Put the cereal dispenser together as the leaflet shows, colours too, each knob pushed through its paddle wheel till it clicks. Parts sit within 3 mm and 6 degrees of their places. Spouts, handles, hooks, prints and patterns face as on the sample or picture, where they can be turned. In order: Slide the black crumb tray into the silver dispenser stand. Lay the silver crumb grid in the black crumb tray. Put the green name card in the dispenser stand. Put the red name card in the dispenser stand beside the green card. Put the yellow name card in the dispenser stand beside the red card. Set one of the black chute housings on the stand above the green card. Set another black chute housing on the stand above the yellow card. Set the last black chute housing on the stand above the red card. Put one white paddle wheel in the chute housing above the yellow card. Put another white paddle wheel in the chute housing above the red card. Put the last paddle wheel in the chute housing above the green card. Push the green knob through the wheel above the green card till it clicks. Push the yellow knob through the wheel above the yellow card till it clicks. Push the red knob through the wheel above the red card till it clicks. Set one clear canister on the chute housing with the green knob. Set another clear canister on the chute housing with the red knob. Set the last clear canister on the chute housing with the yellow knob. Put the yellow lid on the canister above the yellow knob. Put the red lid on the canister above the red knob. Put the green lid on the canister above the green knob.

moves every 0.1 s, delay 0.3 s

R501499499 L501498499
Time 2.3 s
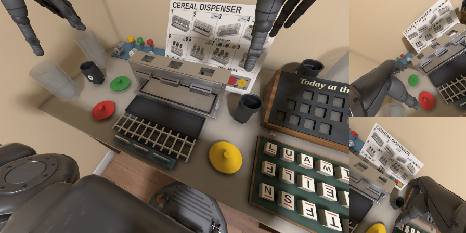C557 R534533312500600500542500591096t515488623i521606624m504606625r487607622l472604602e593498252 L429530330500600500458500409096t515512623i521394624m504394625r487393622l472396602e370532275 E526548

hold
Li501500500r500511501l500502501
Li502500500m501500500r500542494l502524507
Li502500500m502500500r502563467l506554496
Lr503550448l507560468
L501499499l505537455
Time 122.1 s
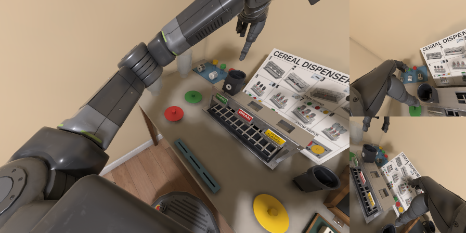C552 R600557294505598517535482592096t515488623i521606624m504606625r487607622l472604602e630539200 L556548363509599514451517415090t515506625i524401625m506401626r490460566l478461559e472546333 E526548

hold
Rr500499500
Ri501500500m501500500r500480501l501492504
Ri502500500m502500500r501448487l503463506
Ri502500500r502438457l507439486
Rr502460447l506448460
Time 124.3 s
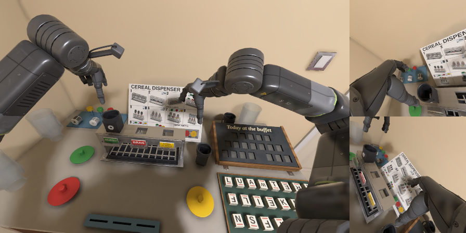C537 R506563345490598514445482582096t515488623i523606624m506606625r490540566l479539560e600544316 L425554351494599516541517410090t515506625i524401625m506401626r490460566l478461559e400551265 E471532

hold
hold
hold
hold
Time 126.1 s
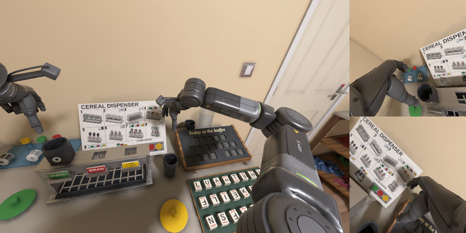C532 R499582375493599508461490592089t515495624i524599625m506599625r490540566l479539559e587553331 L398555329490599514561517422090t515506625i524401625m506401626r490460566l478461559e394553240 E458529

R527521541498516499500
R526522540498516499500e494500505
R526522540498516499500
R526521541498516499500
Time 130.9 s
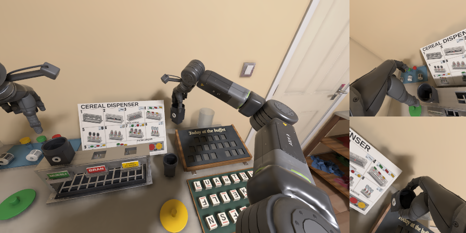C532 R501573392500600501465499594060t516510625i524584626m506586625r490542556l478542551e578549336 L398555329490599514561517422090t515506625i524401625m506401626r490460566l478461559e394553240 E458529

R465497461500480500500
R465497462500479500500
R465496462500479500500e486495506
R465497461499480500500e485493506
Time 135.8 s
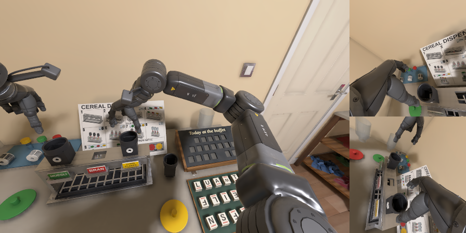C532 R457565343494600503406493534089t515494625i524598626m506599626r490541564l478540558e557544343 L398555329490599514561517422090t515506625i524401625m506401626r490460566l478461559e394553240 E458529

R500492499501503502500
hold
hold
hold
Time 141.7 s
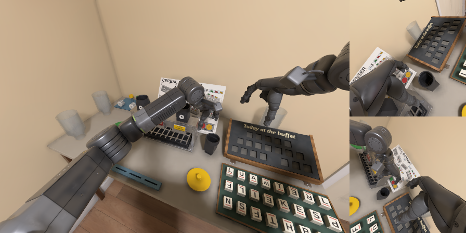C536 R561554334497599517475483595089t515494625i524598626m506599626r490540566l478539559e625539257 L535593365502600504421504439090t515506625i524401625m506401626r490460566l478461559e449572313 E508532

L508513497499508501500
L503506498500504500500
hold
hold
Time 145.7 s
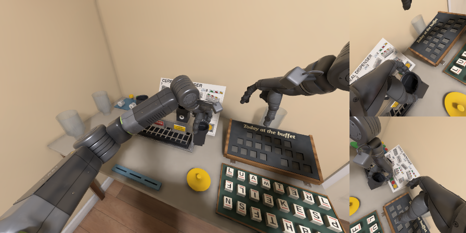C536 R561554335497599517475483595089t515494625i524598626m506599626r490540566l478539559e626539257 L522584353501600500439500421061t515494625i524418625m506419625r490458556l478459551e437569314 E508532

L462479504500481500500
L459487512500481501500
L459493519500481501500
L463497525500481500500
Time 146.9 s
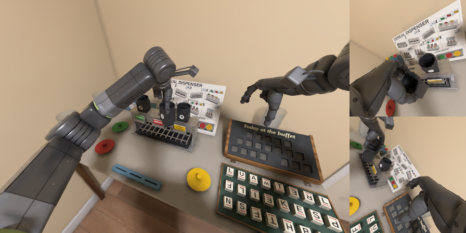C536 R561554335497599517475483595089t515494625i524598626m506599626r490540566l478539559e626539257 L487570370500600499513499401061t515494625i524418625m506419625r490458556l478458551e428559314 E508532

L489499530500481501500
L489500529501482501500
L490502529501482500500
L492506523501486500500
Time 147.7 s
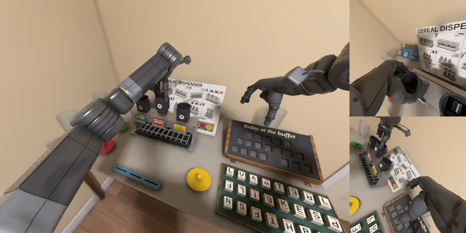C537 R561554334497599517475483595089t515494625i524598626m506599626r490540566l478539559e625539257 L479572395500600499561500421061t515494625i524418625m506419625r490458556l478458551e449549315 E508532

hold
hold
hold
hold
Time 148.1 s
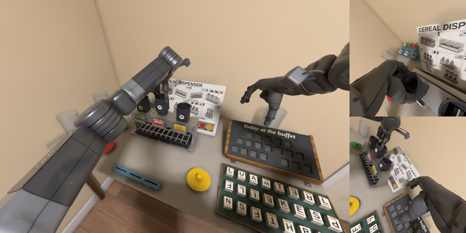C537 R561554334497599517475483595089t515494625i524598626m506599626r490540566l478539559e626539257 L479574396500600500562500422061t515494625i524418625m506419625r490458556l478458551e449550315 E508532

hold
L497500499500498499500
L496502500500497498500
L496503500
L498503500
L499504499
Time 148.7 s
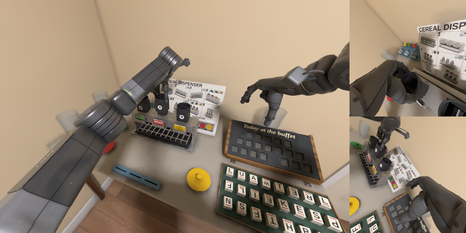C537 R561554334497599517475483595089t515494625i524598626m506599626r490540566l478539559e626539257 L479575396501600500564499423061t515494625i524418625m506419625r490458556l478458551e449550315 E508532

L499505498
L498507498
L498508499
L499509499
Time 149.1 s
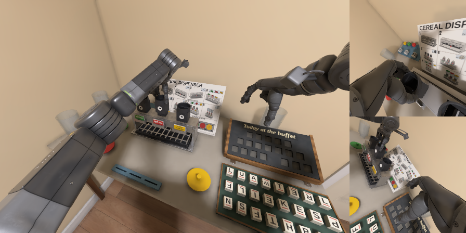C537 R561554334497599517475483595089t515494625i524598626m506599626r490540566l478539559e626539257 L479577396501600500564499423061t515494625i524418625m506419625r490458556l478458551e448552315 E508532

L499508499
hold
hold
L499499499
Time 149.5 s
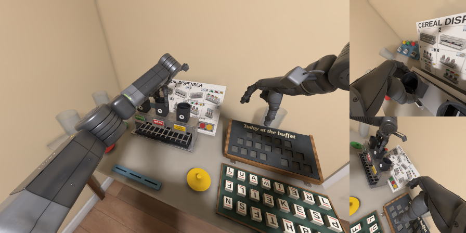C537 R561554334497599517475483595089t515494625i524598626m506599626r490540566l478539559e626539257 L478581396501600500564499423061t515494625i524418625m506419625r490458556l478458551e447554315 E508532

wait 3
L499500499t501472497i499515498m500514497r500499500
Lt500490500i500505500m500505500
L499500498t500501500i500499500m500499500r500501500
Lt500501500m500499500r500501500
Lt500501500i500498500m500498500
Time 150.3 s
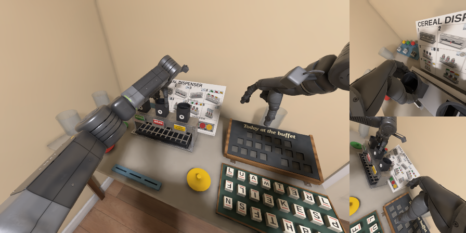C537 R561554334497599517475483595089t515494625i524598626m506599626r490540566l478539559e626539257 L478582396501600500564499423061t515495625i524418625m506419625r490458556l478458551e447555315 E508532

L498499499t500501500i500498500m500498500
L498495499t500505500i500493500m500493500r500500501l500501501
L498489499t500510500i500487500m500486500r500502503l501502503
L499480499i500487500m500487500r500501506l501502505
L499475499t500504500l500501503
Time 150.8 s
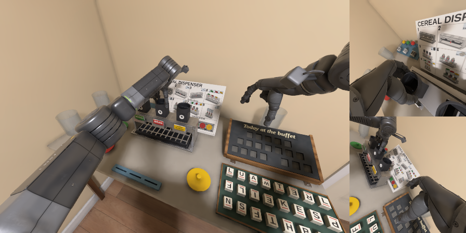C537 R561554334497599517475483595089t515494625i524598626m506599626r490540566l478539559e626539257 L478582396501600500564499423068t515498625i524415625m506415625r490458556l478459551e447555316 E508532

L499477499t500499500r500500503l500500502
L499484499t500498500r500500502l500500502
L499491499r500500502
Lr500500502
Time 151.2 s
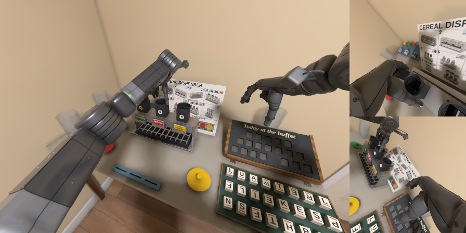C537 R561554334497599517475483595089t515494625i524598626m506599626r490540566l478539559e626539257 L478574396501600500564499423091t515507624i524401625m506402625r490460562l478461555e449550315 E508532

Lr500500502l501500502
Lr500500502
hold
Li499500500m500501500l500500501
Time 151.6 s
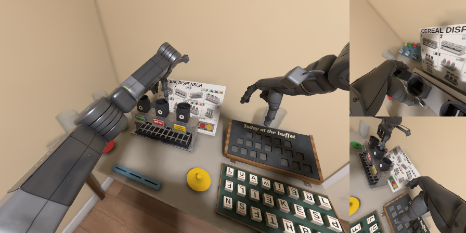C537 R561554334497599517475483595089t515494625i524598626m506599626r490540566l478539559e626539257 L478571396501600500564499423089t515505625i524401625m506401625r490460564l478461557e450548315 E508532

Lt500502500i497498500m499514498
Lt500504499i494496499m498541483
Lt500505499i493495499m499547464
Lt500505499i494496499m501535455
hold
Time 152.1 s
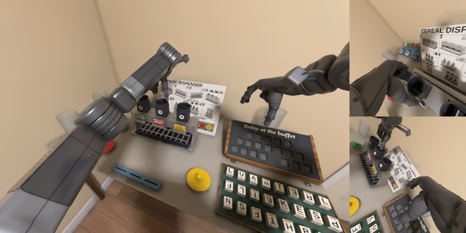C537 R561554334497599517475483595089t515494625i524598626m506599626r490540566l478539559e626539257 L478571396501600500564499423083t515507624i521398625m505421621r490460566l479461559e450548315 E508532

hold
Lm501501495
hold
L496499498500501500500t500493502i500505501e496498501
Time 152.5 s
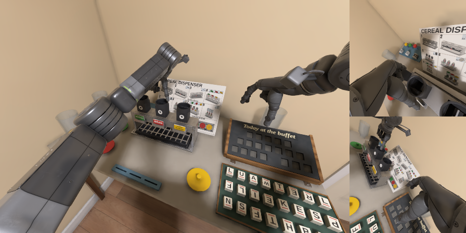C537 R561554334497599517475483595089t515494625i524598626m506599626r490540566l478539559e626539257 L478571396501600500564499423071t515512623i515396624m506456577r490460566l479461559e450548315 E508532

L492499496499502500500t500487502i500511501e490499501
L484498494498505500500t500486501i500511500
L474498490497509500500i500507499
L464498487496512501500i500508499
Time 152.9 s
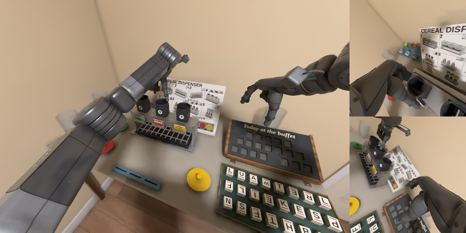C537 R561554334497599517475483595089t515494625i524598626m506599626r490540566l478539559e625539257 L478571396501600500564499423065t515509624i515401626m507456575r490460566l479461559e449548315 E508532

L456498485495515501500t500496499i500512500
L452498484495516501500t500491499i500512500
L451498483495516501500t500489500i500512500
L451499482495517501500t500490500i500512500e452506487
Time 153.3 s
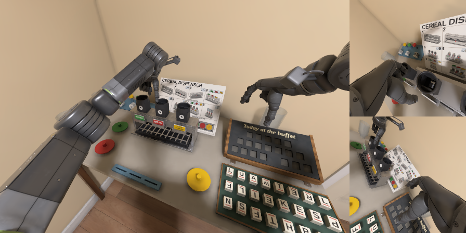C537 R561554334497599517475483595089t515494625i524598626m506599626r490540566l478539559e626539257 L467571392500600495553496415046t515496625i515414625m507456574r490460566l479461559e437551315 E508532

L452502482494517501500t500490500i500512500e455505484
L452505483494517501500t500491500i500512500
L453508483495516501500t500490500i500505500
L453511483495516502500t500490500i500504500
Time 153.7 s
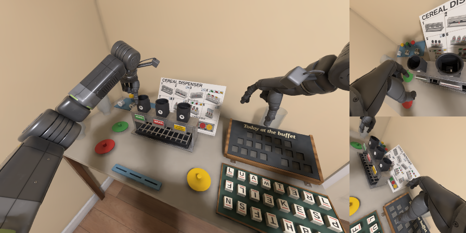C537 R561554334497599517475483595089t515494625i524598626m506599626r490540566l478539559e626539257 L445571384496599488529490405024t515483625i515431625m507456574r490460566l479461559e412556309 E508532

L454513483495516502500t500492500i500501500
L455515484495516501500t501490497i502514496m500500499r500500499l500500499
L456516484495516501500t500499500i500501500m499500500r499500500l501500500
L458514485495515501500t500498499i500502499r499500500
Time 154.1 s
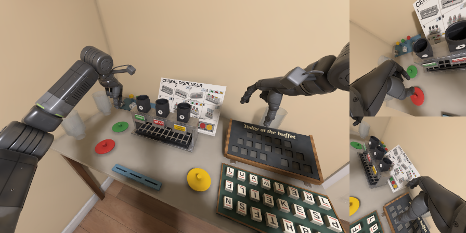C536 R561554335497599517475483595089t515494625i524598626m506599626r490540566l478539559e626539257 L426576377490598482507483402009t515471625i515438626m507456574r490460566l479461559e397559301 E508532

L463512486496513501500t501486496i502511496m500500498r500500498l500500499
L472509489497510501500t500500501i500497501m501500500r501500500l500500501
L482506492498507501500t500499500i500499500m500501500l500500501
L491503495t499505502i498491502m500500501r500500501
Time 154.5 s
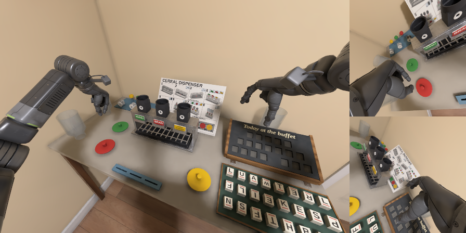C536 R561554335497599517475483595089t515494625i524598626m506599626r490540566l478539559e626539257 L409582371485596479486477404000t516464623i517447623m506456574r490460565l479461559e387562292 E508532

L496500497499501500500
hold
hold
hold
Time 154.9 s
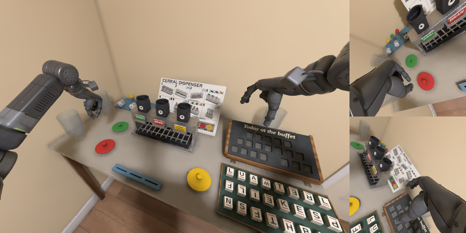C536 R561554335497599517475483595089t515494625i524598626m506599626r490540566l478539559e626539257 L403584368483596477480474405002t515466624i516441625m506456574r490460566l479461560e384563290 E508532

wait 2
L502498499
hold
L502499499
L501499499
hold
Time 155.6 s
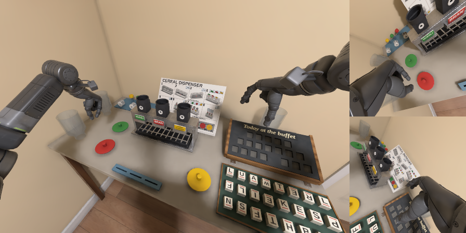C536 R561554335497599517475483595089t515494625i524598626m506599626r490540566l478539559e626539257 L404584368483596477480474406004t515467624i516440625m506456574r490460566l479461560e385563290 E508532

hold
B500502498
B501507493
B502516485
B504525476
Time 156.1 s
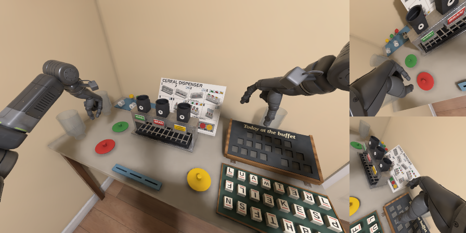C536 R561554335497599517475483595089t515494625i524598626m506599626r490540566l478539559e626539257 L404584369483596477480474406004t515467624i516440625m506456574r490460566l479461560e385563290 E508532

B505533468
B506540462
B507547456
B509552450
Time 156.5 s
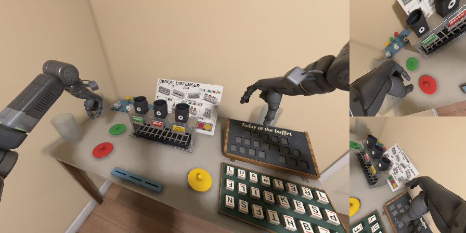C536 R560554335497599517475483595089t515494625i524598626m506599626r490540566l478539559e626539259 L404584369483596477480474405004t515467624i516440625m506456574r490460566l479461560e384563289 E508532

B510557444
B511560442
B512563439
B512564438
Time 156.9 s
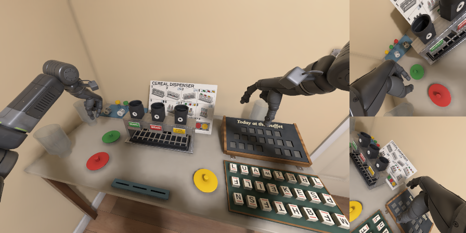C536 R561554335497599517475483595089t515494625i524598626m506599626r490540566l478539559e628539260 L404584369483596477480474405004t515467624i516440625m506456574r490460566l479461560e386563287 E508532

B512565436
B512565437
B512564437
B511560441
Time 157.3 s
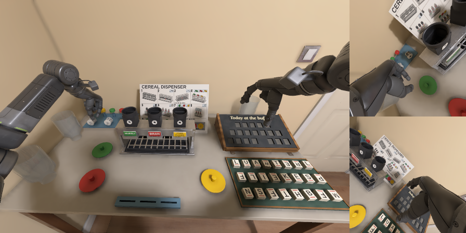C536 R561554335497599517475483595089t515494625i524598626m506599626r490540566l478539559e629539260 L404584369483596477480474406004t515467624i516440625m506456574r490460566l479461560e387563287 E508532

B510558444
B509553449
B508547455
B507541460
